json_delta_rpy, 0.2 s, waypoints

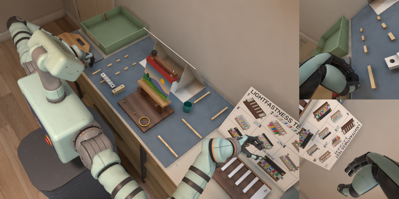R 483 -590 384, 48 -82 -32, 83 54 -13, 29, tips 12 18 104, 18 60 105, 4 60 105. L 340 425 77, -1 0 -100, -88 -48 1, 20, tips 14 -24 104, 18 -56 105, 3 -57 105. Base. Camera -46 -626 1192, 37 45 -81, 78 -62 1

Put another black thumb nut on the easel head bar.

{"right": {"position": {"x": 0.5, "y": -0.4, "z": -0.6}, "rotation": {"roll": 0.1, "pitch": 0.0, "yaw": 0.0}, "thumb": {"thumb_x": 0.0, "thumb_y": -0.2, "thumb_z": 0.0}, "index": {"index_x": -0.1, "index_y": -0.4, "index_z": 0.2}, "middle": {"middle_x": 0.0, "middle_y": -0.7, "middle_z": 0.1}}, "left": {"position": {"x": 22.7, "y": -33.9, "z": 43.2}, "rotation": {"roll": -0.8, "pitch": 1.6, "yaw": -3.9}, "grip": 0.06, "thumb": {"thumb_x": -1.5, "thumb_y": -18.0, "thumb_z": -6.0}, "index": {"index_x": -0.8, "index_y": 11.4, "index_z": -3.5}, "middle": {"middle_x": 0.4, "middle_y": 5.0, "middle_z": -2.0}}, "base": {"forward": 0.0, "left": 0.1, "turn_left": 0.0}}
